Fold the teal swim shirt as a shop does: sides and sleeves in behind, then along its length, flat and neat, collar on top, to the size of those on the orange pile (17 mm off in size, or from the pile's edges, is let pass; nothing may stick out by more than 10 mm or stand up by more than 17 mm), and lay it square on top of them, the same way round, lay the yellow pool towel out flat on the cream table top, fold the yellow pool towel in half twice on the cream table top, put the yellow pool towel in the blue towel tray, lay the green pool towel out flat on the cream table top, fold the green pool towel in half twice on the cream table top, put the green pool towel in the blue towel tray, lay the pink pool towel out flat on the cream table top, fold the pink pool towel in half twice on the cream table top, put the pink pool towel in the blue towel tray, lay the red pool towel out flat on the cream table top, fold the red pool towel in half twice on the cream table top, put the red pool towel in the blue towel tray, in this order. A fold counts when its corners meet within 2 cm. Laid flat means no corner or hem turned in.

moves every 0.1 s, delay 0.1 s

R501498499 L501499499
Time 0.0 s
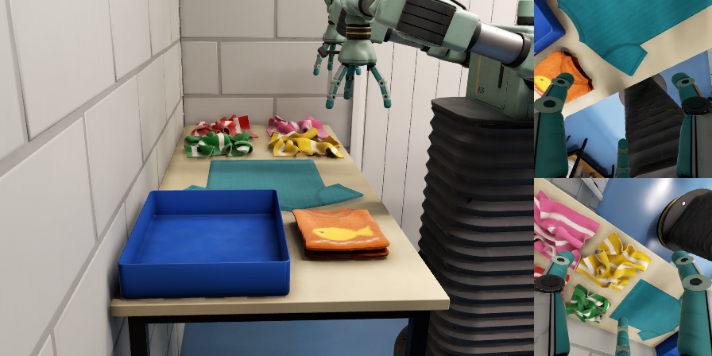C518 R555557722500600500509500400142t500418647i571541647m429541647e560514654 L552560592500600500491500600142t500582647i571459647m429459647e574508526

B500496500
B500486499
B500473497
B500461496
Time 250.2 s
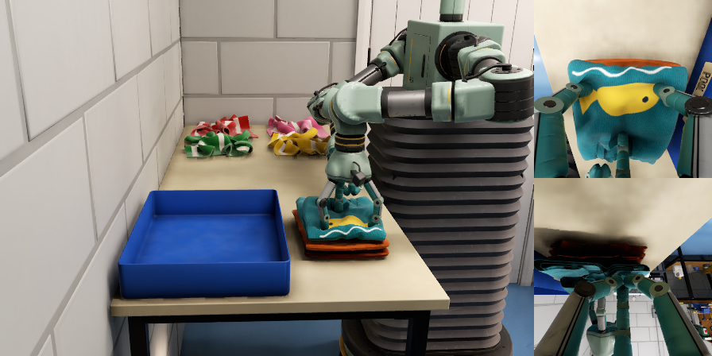C518 R546606557506571430589464472003t500490647i508505647m491505647e543578668 L538608517500600500418500443100t500556646i548472647m445469647e606540501

R476498503
R473498503m499500500
R472498502
R472498501
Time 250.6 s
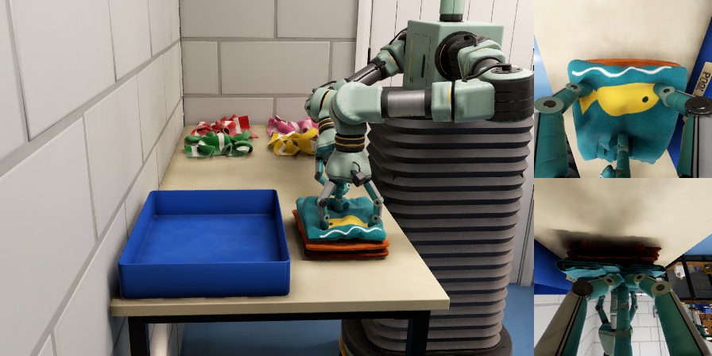C518 R538606558507571430589464472008t500488647i510506647m490506647e541576668 L538608517500600500418500443100t500556646i548472647m445469647e606540501

R474499500
R478499499
R483499499
R487502498
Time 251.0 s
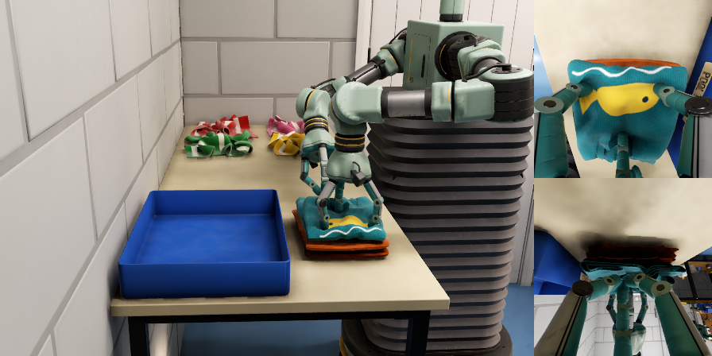C518 R530606557507571430589464472008t500488647i510506647m490506647e541574668 L538608517500600500418500443100t500556646i548472647m445469647e606540501

R490505496
R493508494500500501500
R496509492
R498509493
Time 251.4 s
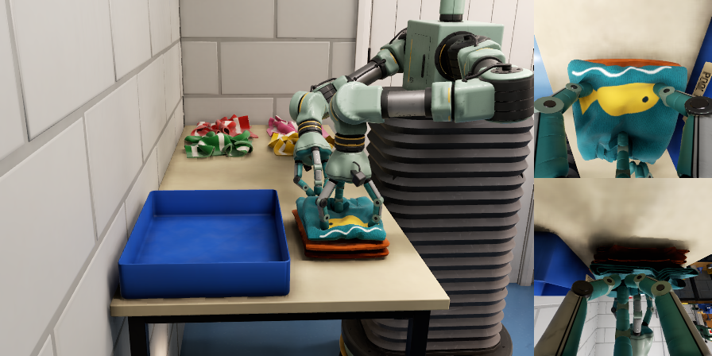C518 R526608556506571430589464472008t500488647i510506647m490506647e541573666 L538608517500600500418500443100t500556646i548472647m445469647e606540501

R500508494
hold
R501502498
Rt500499500i501500500
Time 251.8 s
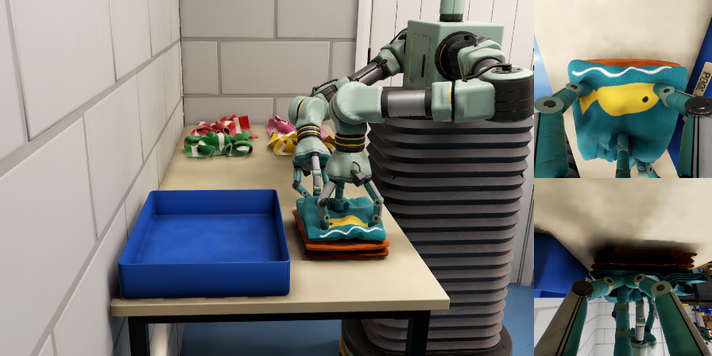C518 R525610554506571430589465472007t500489646i509506646m490506647e543574663 L538608517500600500418500443100t500556646i548472647m445469647e606540501

hold
Ri502500500
Rt500498501
Ri503500501
R500500500t500497501
R498500500
R495499499
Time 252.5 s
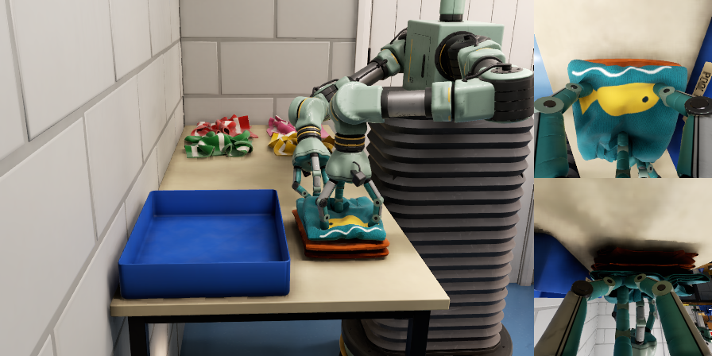C518 R525610553506571430589465472007t500489646i509506646m490506647e543574662 L538608517500600500418500443100t500556646i548472647m445469647e606540501

R494499499t500497502i503500502
R493499499
R493499499t500497502i503499501
hold
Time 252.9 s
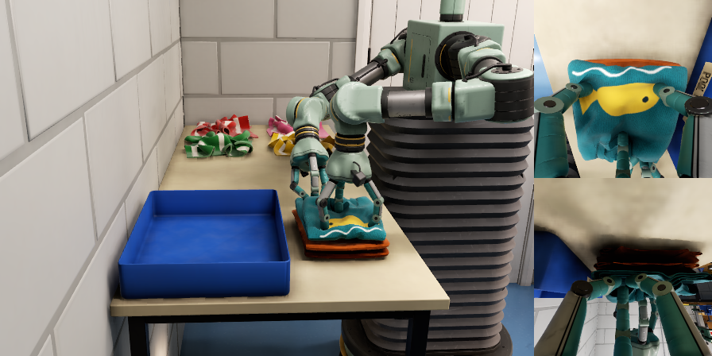C518 R524610553506571430589465473008t500489646i510507647m490506647e543573661 L538608517500600500418500443100t500556646i548472647m445469647e606540501

Rt500497501
Ri502498500
Rt500497501
Ri501497500
hold
Rt500497501
Rt500493501i504499500m497502500
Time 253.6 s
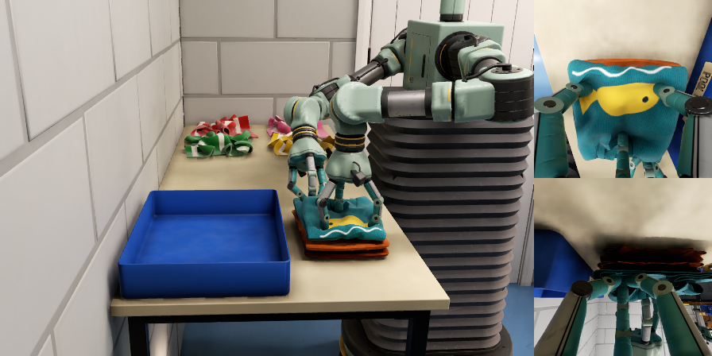C518 R523610552506571429589465473009t500488647i511507647m490506647e543572660 L538608517500600500418500443100t500556646i548472647m445469647e606540501

R500498502t500483501i513504500m490506500
R500496503t500473500i523510499m483510500
R500493504t500465498i530515498m480512500
R500491506t500468498i529515498
R500489508t500476498i522512498
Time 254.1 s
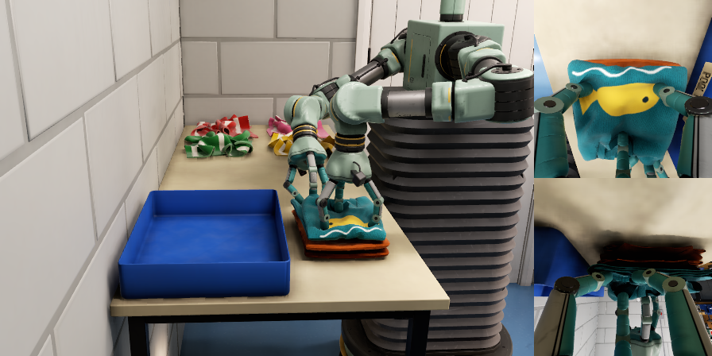C518 R523609552506571429590465473043t500468645i526513645m476514647e543572661 L538608517500600500418500443101t500556646i548472647m445469647e606540501

R501486509t500494500i510505500m503498499
R502483512502500500500t500519499i479490497m521488493
R503482515504500500500t500536494i458478487m535480482
R505482518508500501500t500501502i499501502m494504501
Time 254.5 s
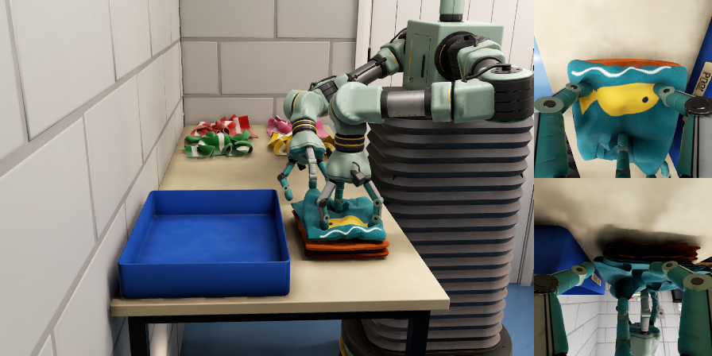C518 R522605555506571430589465472068t500451645i541522644m474515645e541570663 L538608517500600500418500443101t500556646i548472647m445468647e606540501

R505482522511500501500t500496503i507505504
R507482525515500502500t500493505i514509508m478513510
R508482528518500502500t500501501i505503502m488507503
R509482530521500502500i502501501
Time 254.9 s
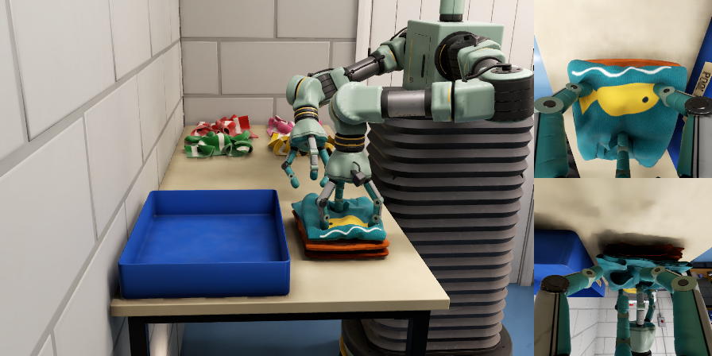C518 R524600561505578438590469469056t500461646i531518646m472517646e537564666 L538608517500600500418500443101t500556646i548472647m445468647e606540501

R509483531523500502500
R509485531524500502500
R509486530523500502500
R508489527521500502500
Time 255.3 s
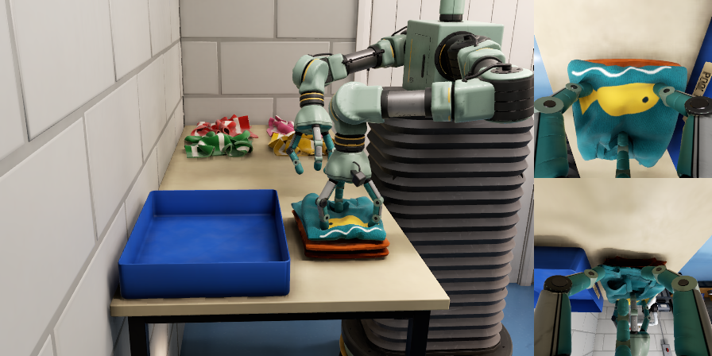C518 R526596571503591458590479462060t500462647i533519647m468519647e533551665 L538608517500600500418500443101t500556646i548472647m445468647e606540501

R507490523518500501500
R505493516512500501500
hold
hold
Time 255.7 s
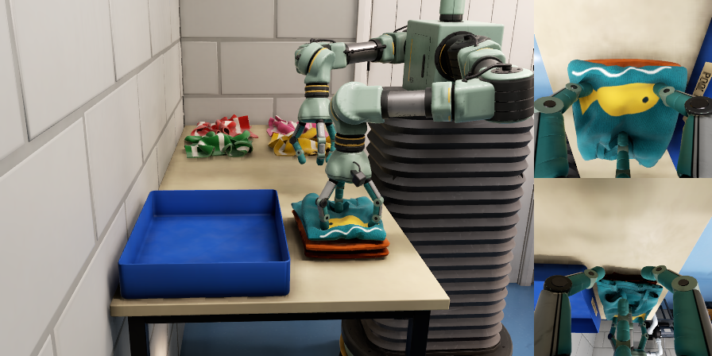C518 R528593579502597477590489459060t500462647i533519647m467519647e533540663 L538608517500600500418500443101t500556646i548472647m445468647e606540501

hold
hold
L501498502
L500498504
L500498506
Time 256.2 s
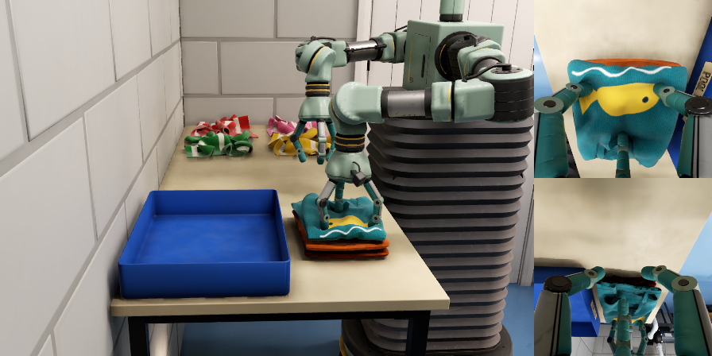C518 R528593580502598479590490459060t500462647i533519647m467519647e533539662 L538608517500600500418500443101t500556646i548472647m445468647e606540501

L499498507
L499498508
L499498509
L499498509
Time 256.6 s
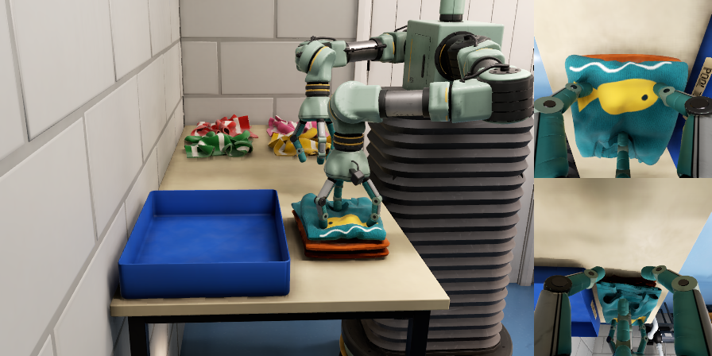C518 R528593579502598479590490459060t500462647i533519647m467519647e533539662 L537608519500600500418500443101t500556646i548472646m445468647e605540501

L499498508
L499499507
L499499506
L500499505
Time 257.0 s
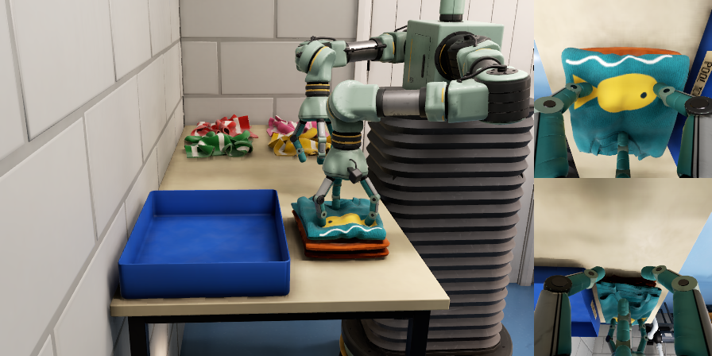C518 R528593579502598479590490459060t500462647i533519647m467519647e533539662 L537608521500600499418500443101t500556646i548472646m445468647e604540502

hold
L501498502501500500500
hold
hold
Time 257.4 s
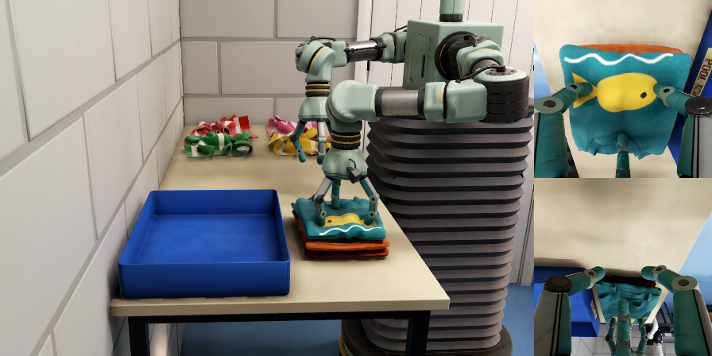C518 R528593579502598479590490459060t500462647i533519647m467519647e533539662 L536608522500600500418500443101t500556646i548472646m445468647e604540502

hold
hold
L501493501
L501487501
L501480502
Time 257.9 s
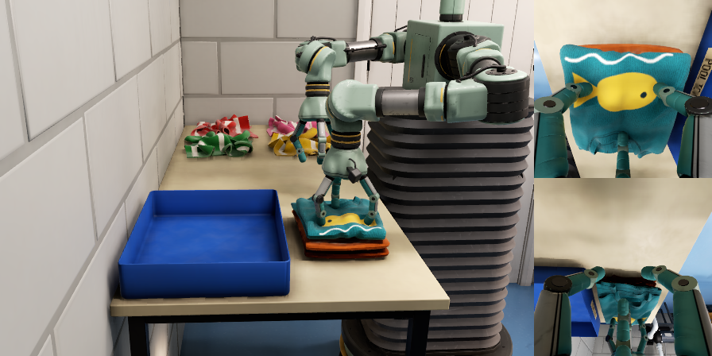C518 R528593579502598479590490459060t500462647i533519647m467519647e533539662 L536607522500600500418500443101t500556646i548472646m445468647e604540502

L501476502
L501474503
L501475503
L501481503
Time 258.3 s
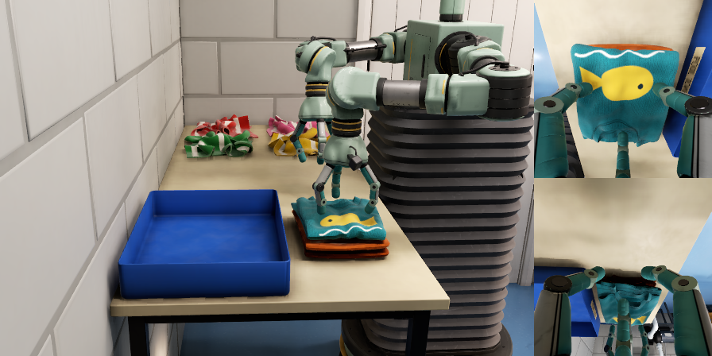C518 R528593579502598479590490459060t500462647i533519647m467519647e533539662 L537600522500600500418500443101t500556646i548472646m445468647e604539501

hold
hold
hold
hold
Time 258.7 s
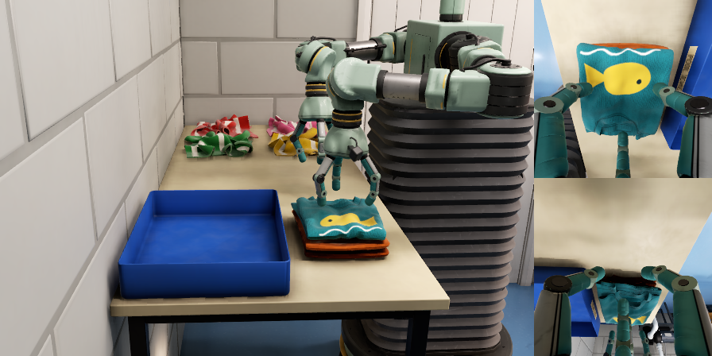C518 R528593579502598479590490459060t500462647i533519647m467519647e533539662 L537597523500600500418500443101t500556646i548472646m445468647e604538501

L502498499t500493500i495503500m504502500
L503498497t500487500i489506500m510505500
L505499494m510506500
L506499492t500489500i490506500m510506500
L506500491t500489500i490506500m510506500
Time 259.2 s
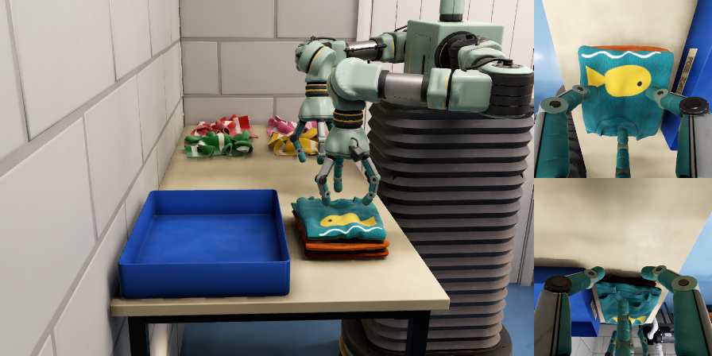C518 R528593579502598479590490459060t500462647i533519647m467519647e533539662 L537597521500600500418500443080t500544646i539477647m454473647e605538501

L507499491t500489500i490506500m510506500
L506500491t500488500i490506500m510506500
L506500490t500488500i490506500m511506500
L506501491t500489500i490506500m511506500
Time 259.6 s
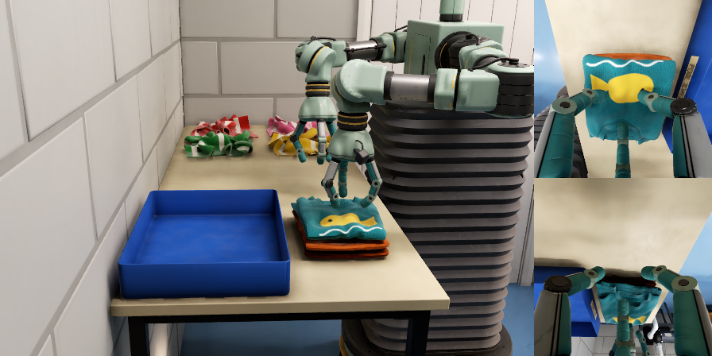C518 R528593579502598479590490459060t500462647i533519647m467519647e533539662 L539597518500600501418500443054t500531647i528484647m465480647e607537501

L506502491t500495500i491505500m511506500
L505502493t500496500i495503500m511507500
L504503494t500497499i496502498m504503498
L503503495t500485494i484510491m516509492
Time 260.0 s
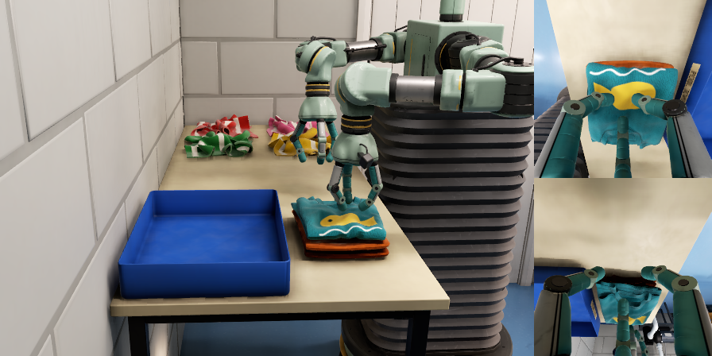C518 R528593579502598479590490459060t500462647i533519647m467519647e533539662 L540598515500600501418500443032t500522647i519489647m477487647e609537500

L503504496t500499500i499501500m503501500
L503505497t500492497i489506495m513507495
L502506499t500507503i507495504m496498503
L502506499t500505502m497499502
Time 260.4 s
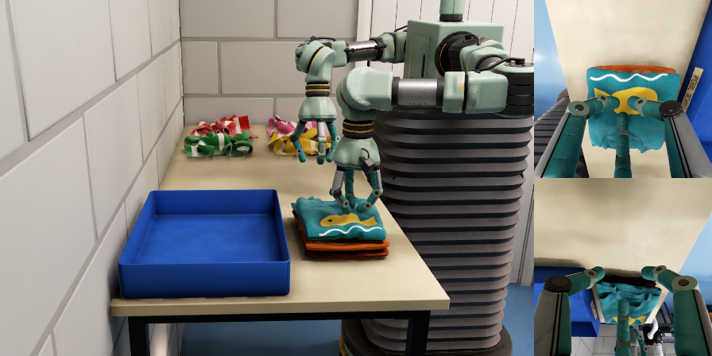C518 R528593579502598479590490459060t500462647i533519647m467519647e533539662 L541600513500600500418500443013t500515644i511494643m487492643e610537500

L501505500
L501503500i504498502
L501501501
hold
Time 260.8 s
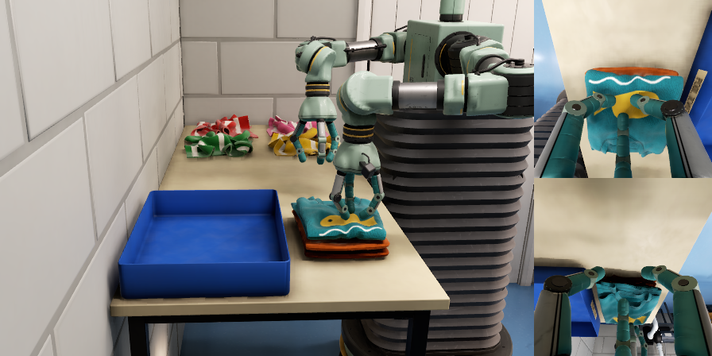C518 R528593579502598479590490459060t500462647i533519647m467519647e533539662 L541602513500600500418500443025t500521647i518489646m482490646e610537500

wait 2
L501500501
L501502501
L501504501
L501505501
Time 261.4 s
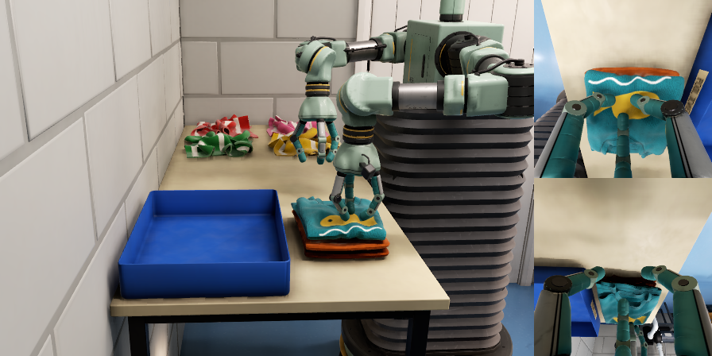C518 R528593579502598479590490459060t500462647i533519647m467519647e533539662 L541603513500600500418500443026t500521647i518489647m482490646e610537500

L501506501
L501507501
L501508501
L501508501
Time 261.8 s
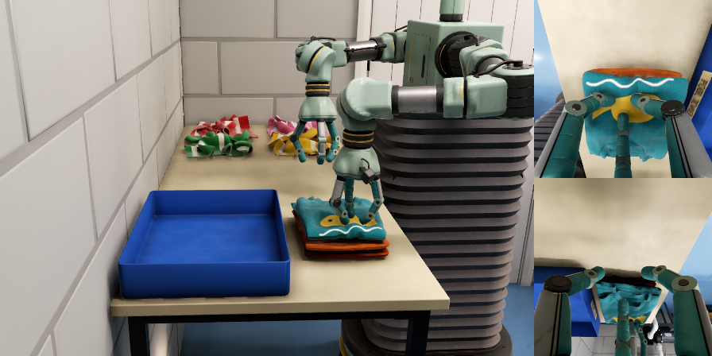C518 R528593579502598479590490459060t500462647i533519647m467519647e533539662 L541605513500600500418500443026t500521647i518489647m482490646e610538500

L501506501
L501504501
L501502501
hold
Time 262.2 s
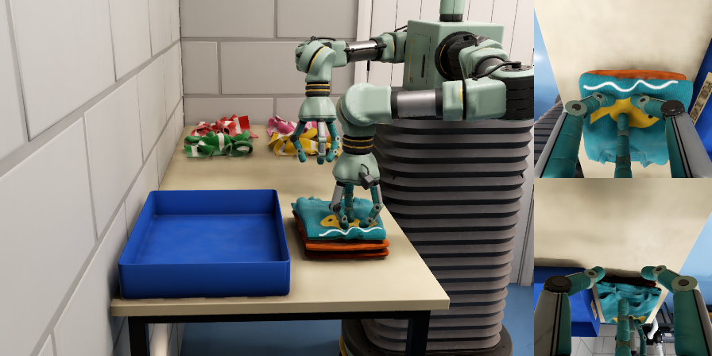C518 R528593579502598479590490459060t500462647i533519647m467519647e533539662 L541608513500600500418500443026t500521647i518489647m482490646e610538500

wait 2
Lm500499501
Lt500506500i512493500m494496500
hold
Li513493500
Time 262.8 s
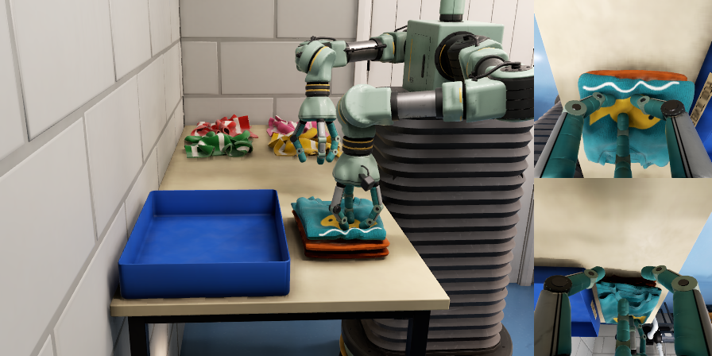C518 R528593579502598479590490459060t500462647i533519647m467519647e533539662 L541608513500600500418500443028t500522647i519489647m481489647e610539500

Li510495500
hold
hold
hold
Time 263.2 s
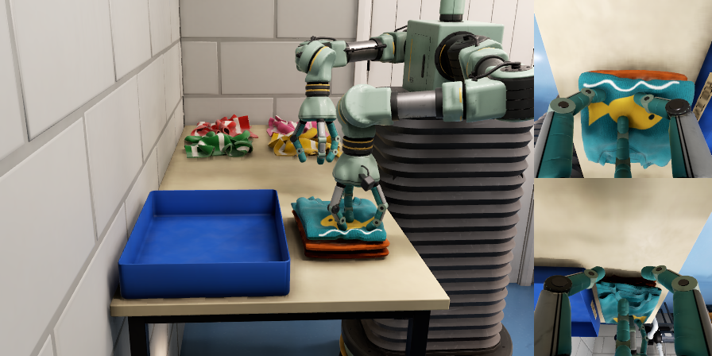C518 R528593579502598479590490459060t500462647i533519647m467519647e533539662 L541608513500600500418500443044t500526646i532482646m477487646e610539500

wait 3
L501496501
L501492501
L501487502
L501484502
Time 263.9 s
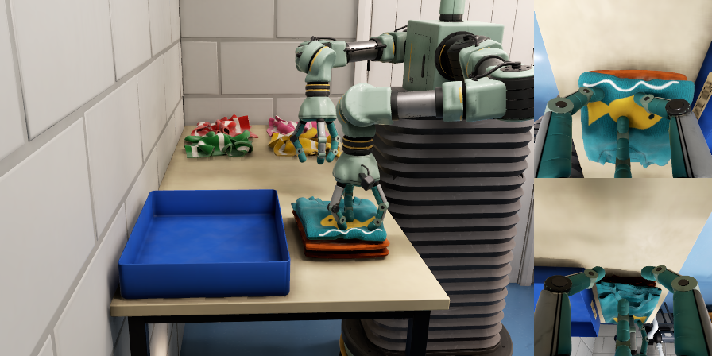C518 R528593579502598479590490459060t500462647i533519647m467519647e533539662 L541608513500600500418500443046t500526647i534481646m477486646e610538500

L500481503
L500480503
L499479505
L499482506
